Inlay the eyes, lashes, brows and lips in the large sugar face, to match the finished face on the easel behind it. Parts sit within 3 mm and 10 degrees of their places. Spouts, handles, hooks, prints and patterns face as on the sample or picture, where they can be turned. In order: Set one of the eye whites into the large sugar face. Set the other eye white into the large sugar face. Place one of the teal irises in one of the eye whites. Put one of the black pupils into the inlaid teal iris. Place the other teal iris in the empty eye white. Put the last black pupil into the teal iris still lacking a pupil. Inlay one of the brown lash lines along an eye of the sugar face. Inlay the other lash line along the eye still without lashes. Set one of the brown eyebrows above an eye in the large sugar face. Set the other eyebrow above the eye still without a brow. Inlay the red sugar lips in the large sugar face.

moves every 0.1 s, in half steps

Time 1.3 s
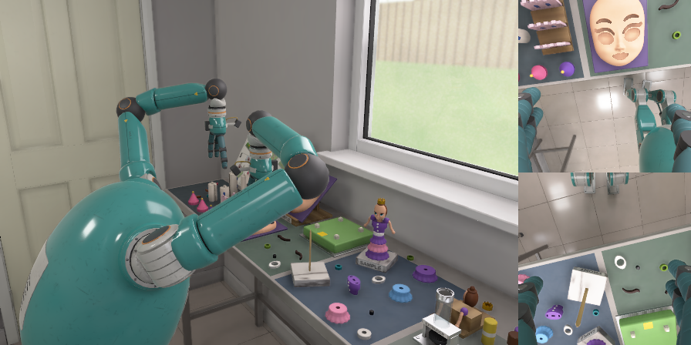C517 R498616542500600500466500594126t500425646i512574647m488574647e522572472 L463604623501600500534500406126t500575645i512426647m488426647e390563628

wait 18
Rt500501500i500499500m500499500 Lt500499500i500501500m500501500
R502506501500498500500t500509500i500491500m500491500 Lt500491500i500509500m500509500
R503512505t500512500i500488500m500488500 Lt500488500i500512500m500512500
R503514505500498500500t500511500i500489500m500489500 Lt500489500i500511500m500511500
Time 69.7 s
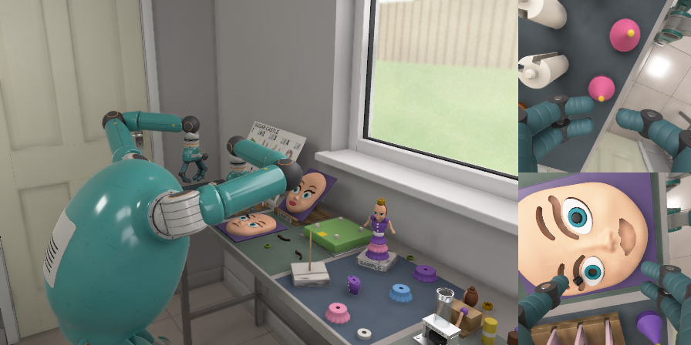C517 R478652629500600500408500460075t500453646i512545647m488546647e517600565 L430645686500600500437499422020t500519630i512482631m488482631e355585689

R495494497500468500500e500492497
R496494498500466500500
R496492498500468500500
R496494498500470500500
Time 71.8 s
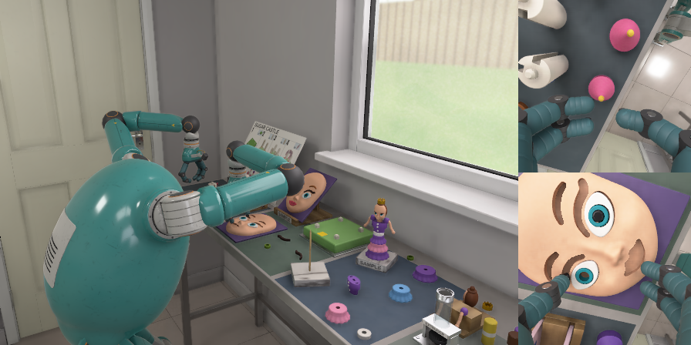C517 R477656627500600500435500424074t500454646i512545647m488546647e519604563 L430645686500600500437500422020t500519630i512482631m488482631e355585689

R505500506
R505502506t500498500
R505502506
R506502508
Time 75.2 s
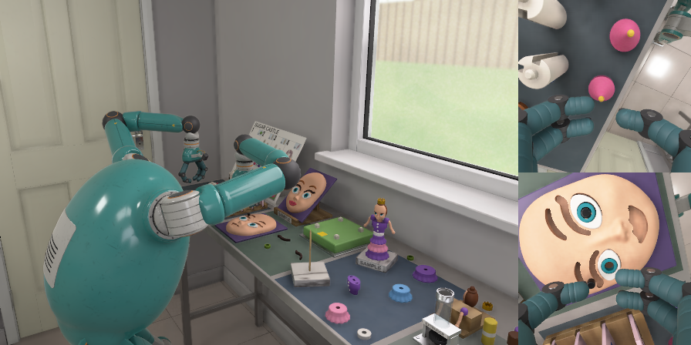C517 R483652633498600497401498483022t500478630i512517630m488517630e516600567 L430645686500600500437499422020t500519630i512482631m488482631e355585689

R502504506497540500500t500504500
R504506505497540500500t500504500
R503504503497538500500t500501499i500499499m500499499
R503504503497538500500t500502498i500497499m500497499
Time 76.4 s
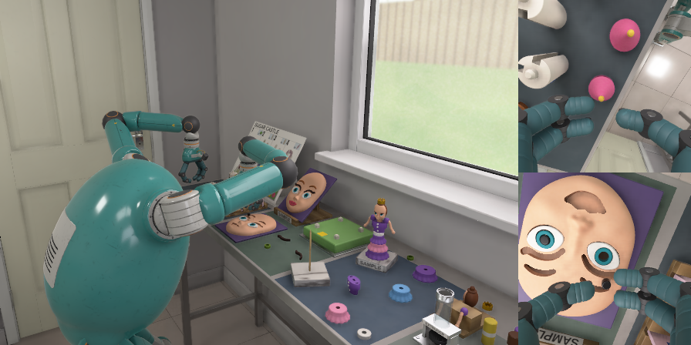C517 R485655636496600493425501566017t500482630i512517631m488516631e514599569 L430645686500600500437499422020t500519630i512482631m488482631e355585689

R503504503497532497500
R501514502499520498500
R500522500
R500524500
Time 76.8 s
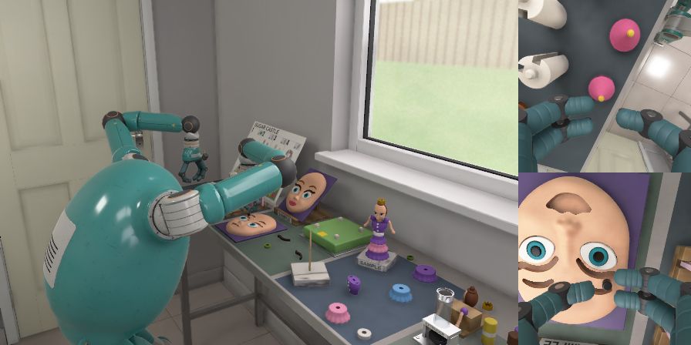C517 R485657637496600493436503577017t500482630i512517631m488516631e514600570 L430645686500600500437499422020t500519630i512482631m488482631e355585689

R500522500
R500518500
R500514500
hold
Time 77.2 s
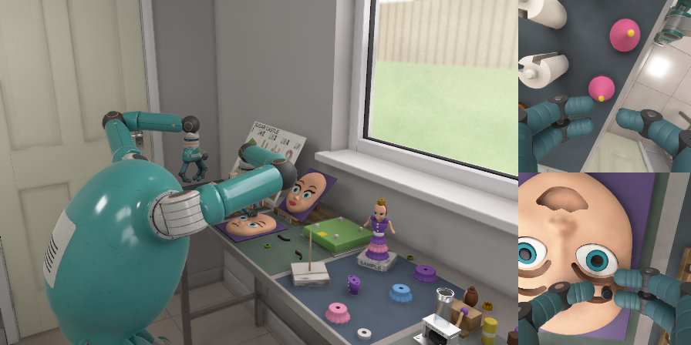C517 R485661637497600493436503577017t500482630i512517631m488516631e514602570 L430645686500600500437499422020t500519630i512482631m488482631e355585689

hold
hold
Rt500505500i500495500m500495500
R501500502
Rt500505500i500495500m500494500
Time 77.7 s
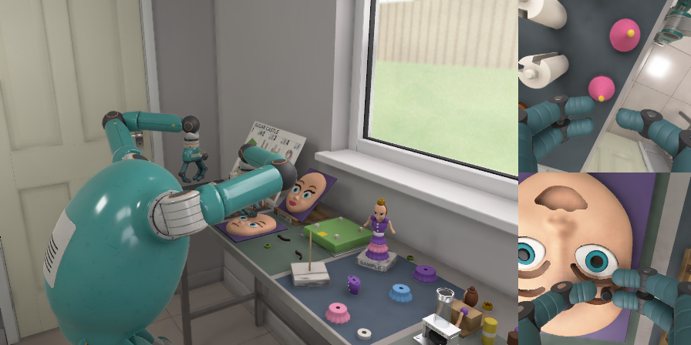C517 R485661637496600493436503577011t500485630i512514631m488513631e514602570 L430645686500600500437499422020t500519630i512482631m488482631e355585689

Rt500504500i500494500m500494500
Rt500503500i500495500m500494500
Rt500498500i500495500m500500499
Rt500500499m500498499
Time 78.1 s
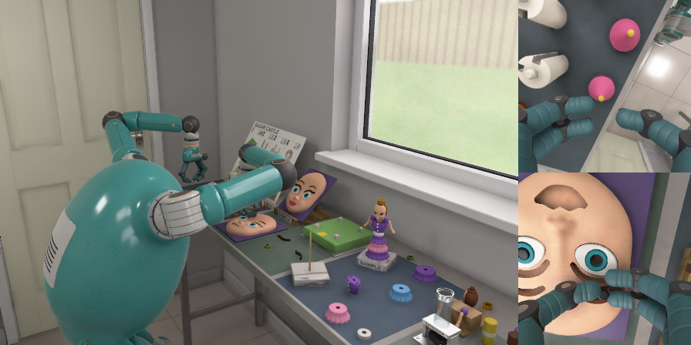C517 R485661637497600493436503577004t500487630i512508631m488510632e514602570 L430645686500600500437499422020t500519630i512482631m488482631e355585689

Ri500500499
Rt500502499
hold
hold
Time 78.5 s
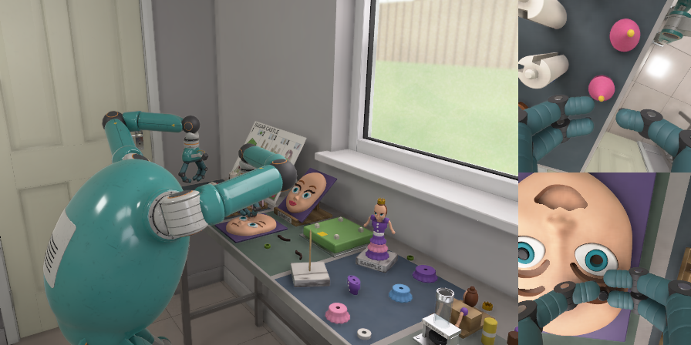C517 R485661637497600493436503577005t500487630i512508630m488510631e514602570 L430645686500600500437499422020t500519630i512482631m488482631e355585689

R500498500
R502490499
R502480499
R499474496504500499500
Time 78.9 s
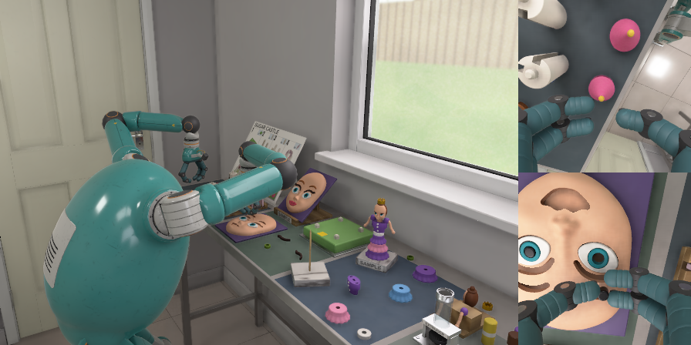C517 R485659637496600493436503577005t500487630i512508630m488510631e514601570 L430645686500600500437499422020t500519630i512482631m488482631e355585689

R498474491507500496500
R497474487509500495500
R497476487509500495500
R498486491
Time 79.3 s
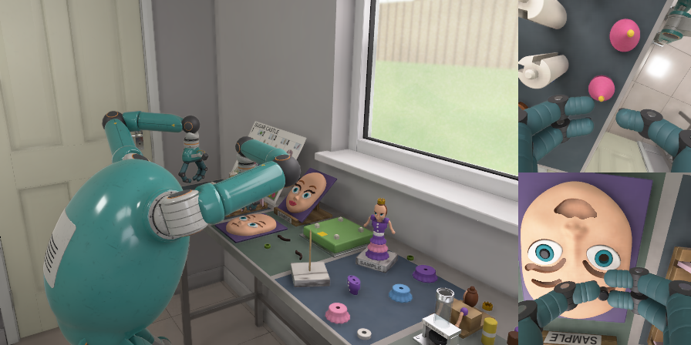C517 R485654634500600500436500577005t500487630i512508630m488510631e516598566 L430645686500600500437499422020t500519630i512482631m488482631e355585689

hold
R500500500500500500500
hold
R497502500
R489506493
R480512488
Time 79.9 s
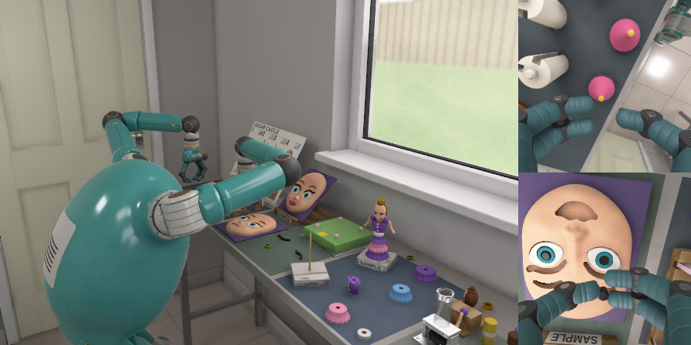C517 R484654633500600500436500577005t500487630i512508630m488510631e516597565 L430645686500600500437499422020t500519630i512482631m488482631e355585689

R477516485e503500495
R478520487
R488518492
R495516497
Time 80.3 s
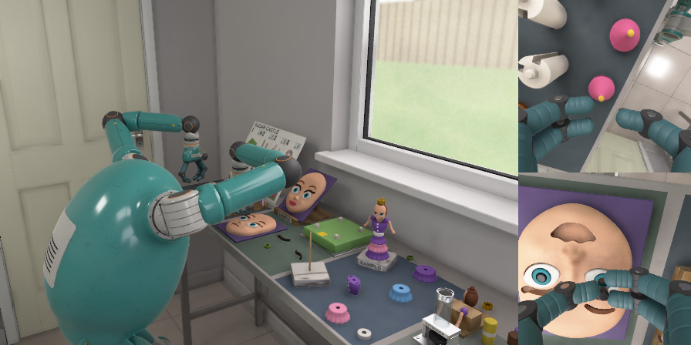C517 R480658631500600500436500577005t500487630i512508630m488510631e517598565 L430645686500600500437499422020t500519630i512482631m488482631e355585689

R499514498
R500512500
hold
hold
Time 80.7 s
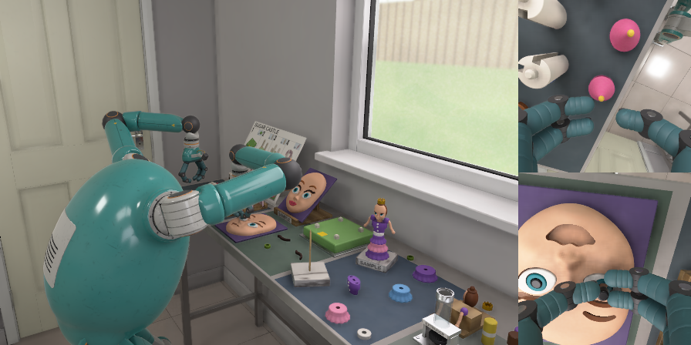C517 R480660631500600500436500577005t500487630i512508630m488510631e517600565 L430645686500600500437499422020t500519630i512482631m488482631e355585689

hold
R499502498
hold
R499504498
hold
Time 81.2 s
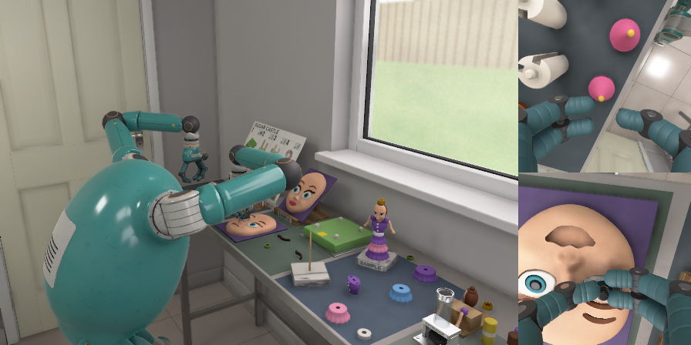C517 R479661631500600500436500577005t500487630i512508630m488510631e517600565 L430645686500600500437499422020t500519630i512482631m488482631e355585689

R500504500
hold
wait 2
Rt500501500m500499499
Rt500500501m500499500
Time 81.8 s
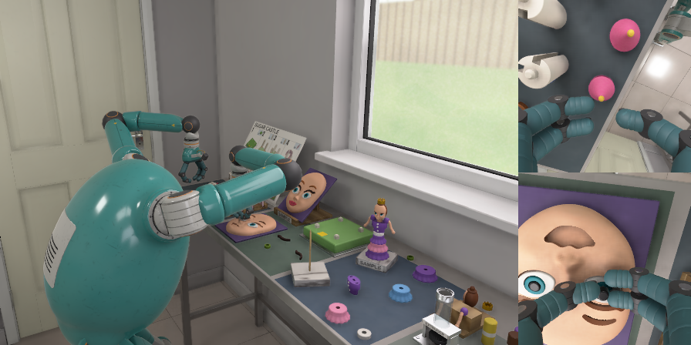C517 R479661631500600500436500577005t500487630i512508630m488510631e517600565 L430645686500600500437499422020t500519630i512482631m488482631e355585689

Rt500498500i500502500m500502500
R500498500t500497500i500503500m500503500
R500492500t500496500i500505500m500505500
R502482499t500492500i500510500m500509500
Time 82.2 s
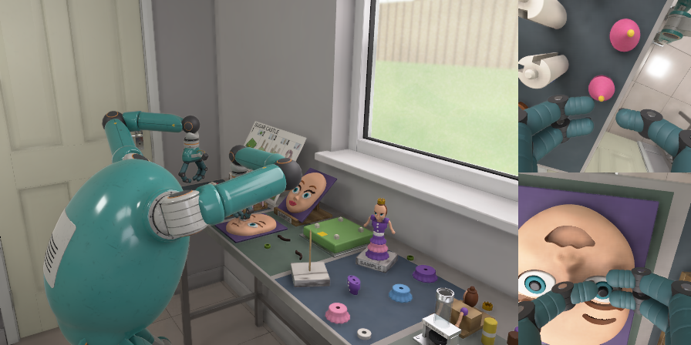C517 R479660631500600500436500577010t500484630i512510630m488512632e517600565 L430645686500600500437499422020t500519630i512482631m488482631e355585689

R508472491502494499500t500486499i500516500m500515499
R519464479500486500500t500489499
R538464455500470500500
R557470431500458500500t500498500e537486424
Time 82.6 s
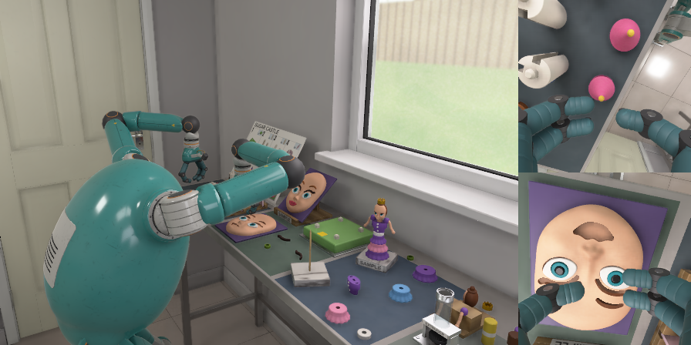C517 R483654626500600500428500569036t500472629i512525630m488526631e520597559 L430645686500600500437499422020t500519630i512482631m488482631e355585689

R569476418500450500500e542492404
R571482414500446500500e535494402
R572488412499444498500
R574494411499444498500
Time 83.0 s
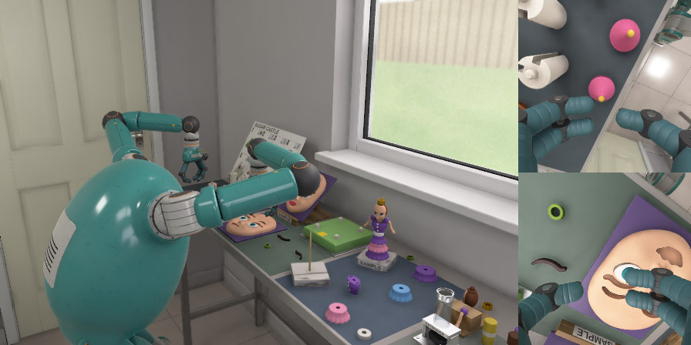C517 R498649608500600501407500536038t500472629i512526630m488527631e528596538 L430645686500600500437499422020t500519630i512482631m488482631e355585689

R573500409497444500500
R571504411497444500500
R571510414499444498500
R571514414499446498500e493504399
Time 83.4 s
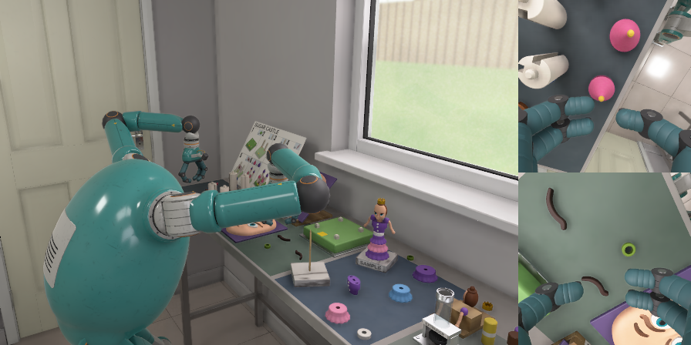C517 R514650589500600501400500496038t500472629i512526630m488527631e530599515 L430645686500600500437499422020t500519630i512482631m488482631e355585689

R568520416497448500500
R562522424497452500500
R544528444499464498500
R527526467499478498500
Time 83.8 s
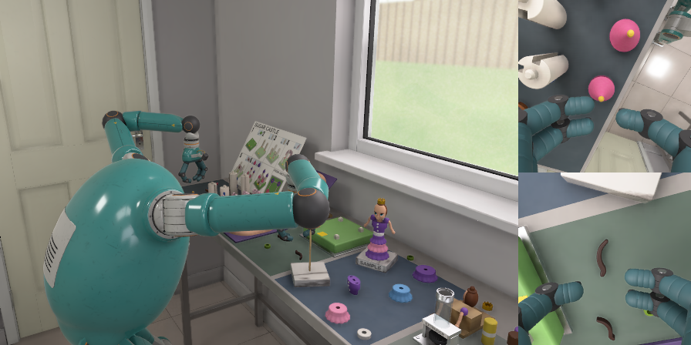C517 R527655573500600500407500464038t500472629i512526630m488527631e527600498 L430645686500600500437499422020t500519630i512482631m488482631e355584689

R511518488500490500500
R503506497
hold
hold
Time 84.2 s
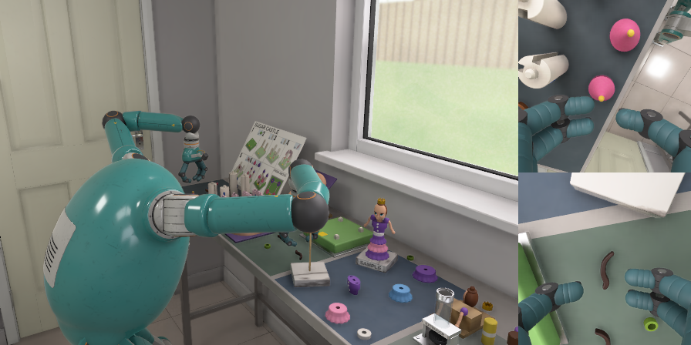C517 R528657572500600501409500459038t500472629i512526630m488527631e527601496 L430645686500600500437499422020t500519630i512482631m488482631e355585689

R500512503t500507500i500496500m500496500
R500526506t500508500m500495500
R498536504i500495500m500495500
R498538504t500503500i500496500m500495500
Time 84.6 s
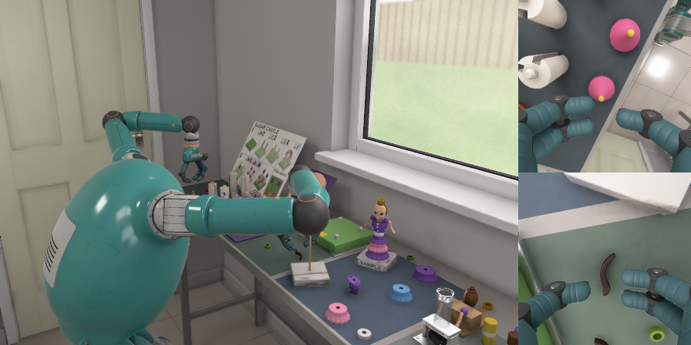C517 R528663572500600500409500460026t500479629i512522630m488523631e527603496 L430645686500600500437499422020t500519630i512482631m488482631e355585689

R498534501i500496500m500495500
R500524500i500496500m500495500
R502512499t500502500i500496501m500495500
R500504500t500503500i500496501m500495500
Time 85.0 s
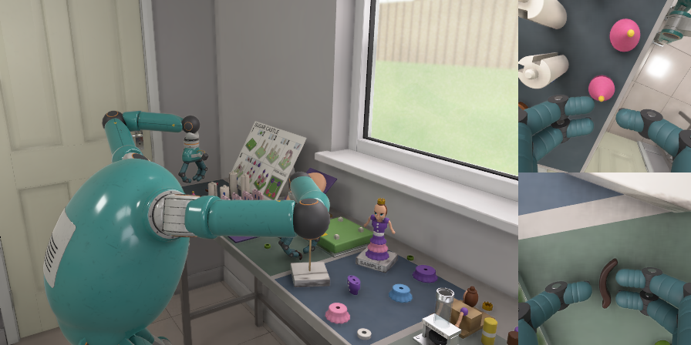C517 R528667572500600500409500460020t500480630i512518631m488517631e528606497 L430645686500600500437499422020t500519630i512482631m488482631e355585689

Rt500504500i500495500m500495500
R500500500t500504500i500495500m500495500
Rt500504500i500495500m500495500
Rt500504500i500495500m500495500
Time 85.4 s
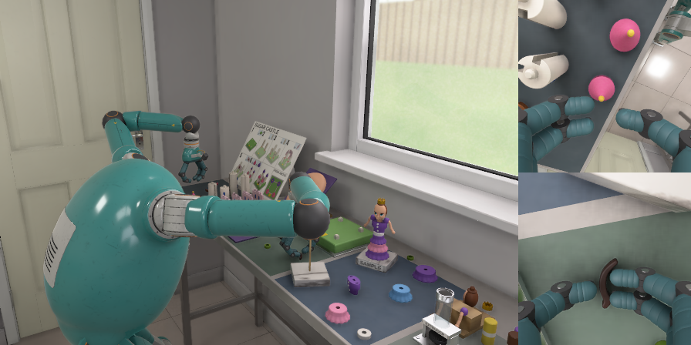C517 R528667572500600500409500460010t500484630i512512631m488511631e528606497 L430645686500600500437499422020t500519630i512482631m488482631e355585689

Rt500504500i500495500m500495500
Rt500504500i500495500m500495500
Rt500504500i500495500m500495500
Rt500501499i500499499m500499499
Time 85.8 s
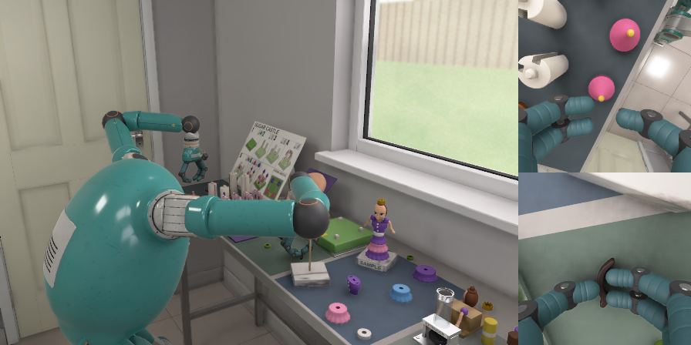C517 R528667572500600500409500460005t500487631i512509632m488509632e528606497 L430645686500600500437499422020t500519630i512482631m488482631e355585689

R500502500t500502497i500498497m500498497
Ri500498497m500498497
Rt500504497i500496498m500496498
R498496501t500504498
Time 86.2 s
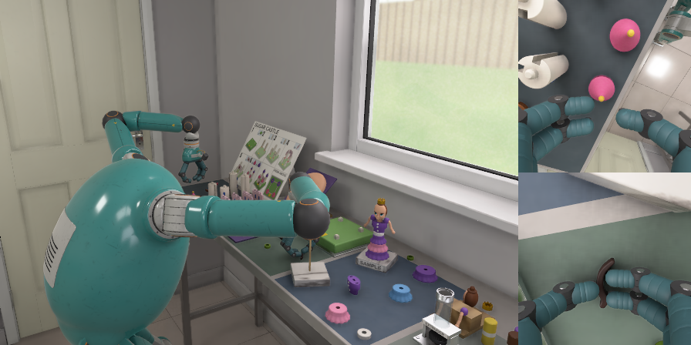C517 R528667572500600500409500460006t500486630i512509630m488509631e528606497 L430645686500600500437499422020t500519630i512482631m488482631e355585689

R497480505
R492462515
R474452540e509482542
R455448570500498500500e515482574
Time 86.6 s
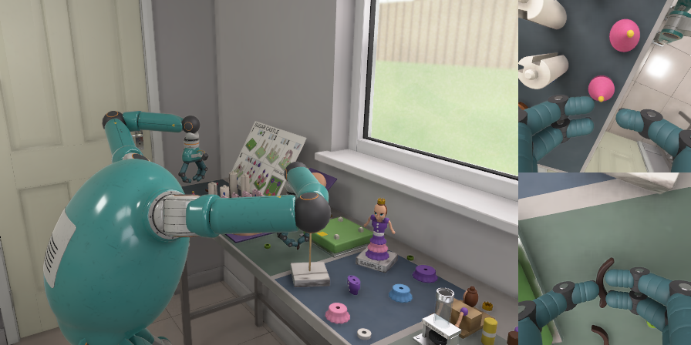C517 R524659578500600500409500459005t500486630i512509631m488508631e529603501 L430645685499600500437499422020t500519630i512482631m488482631e355585689

R442448589e515482598
R438452597500498500500e508480609
R434464601
R432480602501498502500
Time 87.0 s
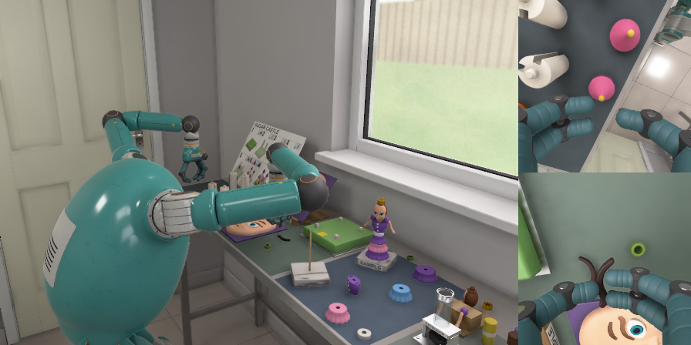C517 R510650599500600500409500458005t500486630i512509631m488508631e530600523 L430645686500600500437499422020t500519630i512482631m488482631e355584689

R431492604
R430496606501498502500e475496619
R430500606e465496616
R431500604501498502500e457498610
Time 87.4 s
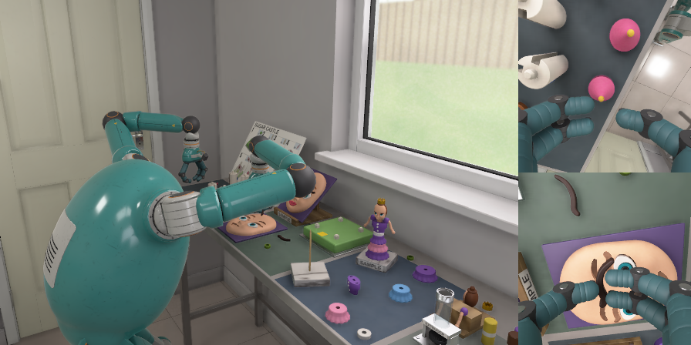C517 R495649621500600499410500457005t500486630i512509631m488508631e525599549 L430645686500600500437499422020t500519630i512482631m488482631e355585689

R432498602e447494605
R434502595500498500500
R450508571
R468516546
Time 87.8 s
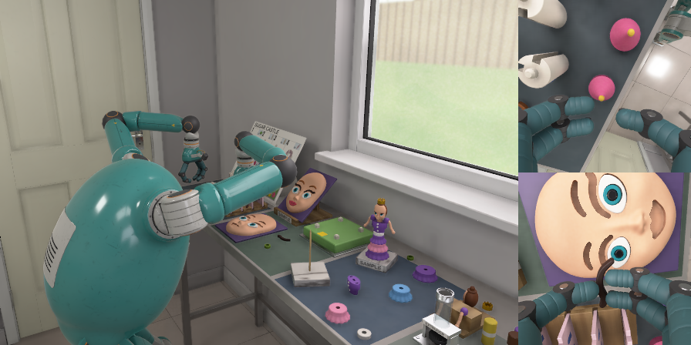C517 R483651639500600499410499456005t500486630i512509631m488508631e514599569 L430645686500600500437499422020t500519630i512482631m488482631e355585689

R487510522
hold
R500500500503498500500
hold
